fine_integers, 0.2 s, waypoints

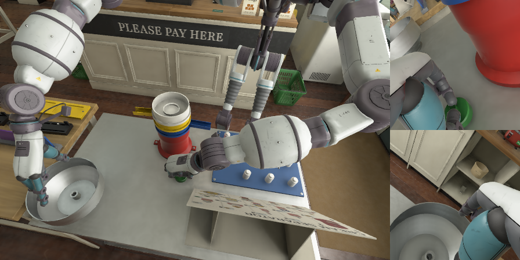R 931 -462 148, 0 1 -100, 93 37 0, 87, tips 21 -14 152, 22 130 153, 8 56 99. L 712 -138 10, 1 0 -100, -24 97 -1, 1, tips 24 -42 133, 27 -70 136, 9 -56 78. Camera 1017 26 712, -60 -22 -77, -37 93 3
93103,-46207,14838,-17588,-25992,-119,8667,2117,-1405,15172,2180,12992,15265,815,5610,9892,71175,-13837,1047,-3746,31138,-88,53,2412,-4217,13312,2708,-7026,13552,867,-5593,7833

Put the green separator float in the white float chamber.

93142,-46190,14854,-17583,-25991,-121,8548,2116,-1455,15168,2177,12982,15240,814,5411,9254,71194,-13833,991,-3749,31139,-80,0,2537,-4984,13019,2831,-6226,13153,871,-5606,7814
